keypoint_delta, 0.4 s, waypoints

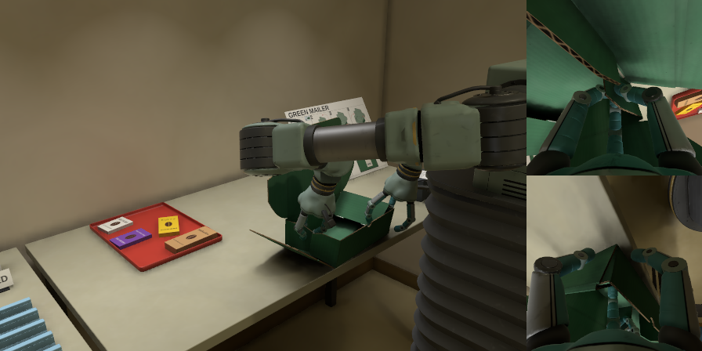R 328 541 1139, -23 95 22, -33 14 -94, 68, tips 0 -39 146, 31 18 145, -45 23 146. L 96 536 1054, -23 94 25, -72 0 -69, 0, tips 0 8 145, 1 -5 145, -8 -3 145. Base. Camera 1367, -1 33 94, 100 3 0

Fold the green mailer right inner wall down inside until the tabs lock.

R487483519499518475466484470t500494501i508505501m505500500 L500513499487501480519501512t500479487i478518478m527514479 B500500500
